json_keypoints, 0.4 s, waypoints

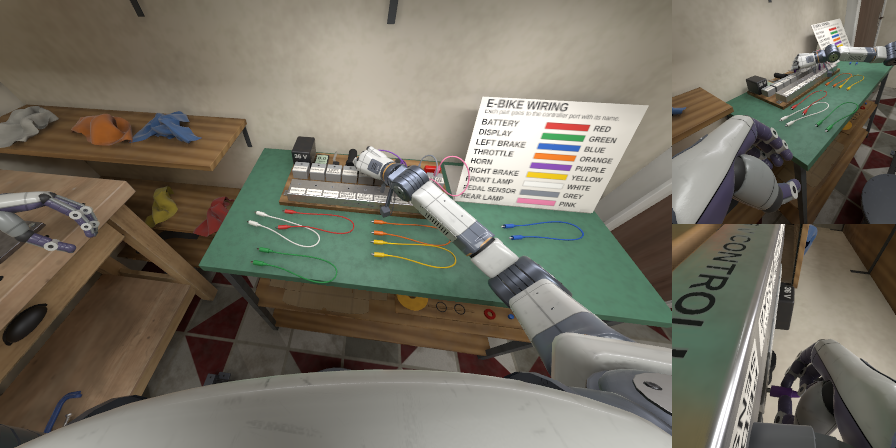R 738 -140 73, 87 -14 -48, 29 92 26, 0, tips 14 35 106, 19 55 108, 7 45 63, -10 44 56, -22 42 51. L 389 478 183, -25 -49 -84, -75 64 -15, 24, tips 15 -28 124, 21 -66 125, 4 -66 125, -12 -67 122, -27 -69 109. Base. Camera 123 -4 538, 61 -3 -79, -5 -100 0
{"right": {"points": [634.3, -123.0, 130.3, 735.4, -149.6, 70.4, 741.4, -130.8, 75.6], "thumb": [13.9, 34.7, 106.4], "index": [18.6, 55.4, 108.1], "middle": [6.6, 44.8, 62.7], "ring": [-10.3, 43.6, 56.0], "little": [-22.1, 41.7, 50.6]}, "left": {"points": [418.6, 537.1, 283.8, 372.5, 492.6, 180.0, 405.4, 464.4, 186.7], "thumb": [15.1, -27.5, 124.4], "index": [21.0, -66.1, 125.4], "middle": [4.1, -66.5, 125.0], "ring": [-12.4, -67.2, 121.7], "little": [-27.4, -68.8, 109.3]}, "base": [0.0, 0.0, 0.000]}

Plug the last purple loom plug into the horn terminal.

{"right": {"points": [632.8, -121.0, 117.3, 733.6, -147.6, 57.0, 739.6, -129.3, 62.2], "thumb": [19.9, 55.7, 93.4], "index": [22.6, 36.4, 94.1], "middle": [6.6, 44.8, 62.8], "ring": [-10.8, 43.3, 55.2], "little": [-21.3, 40.9, 51.4]}, "left": {"points": [420.2, 537.3, 283.3, 374.1, 492.6, 179.6, 406.7, 464.7, 186.2], "thumb": [15.2, -27.5, 124.4], "index": [21.0, -66.4, 124.7], "middle": [4.1, -65.8, 125.5], "ring": [-12.4, -67.1, 121.7], "little": [-27.3, -68.6, 109.3]}, "base": [0.0, 0.1, 0.000]}
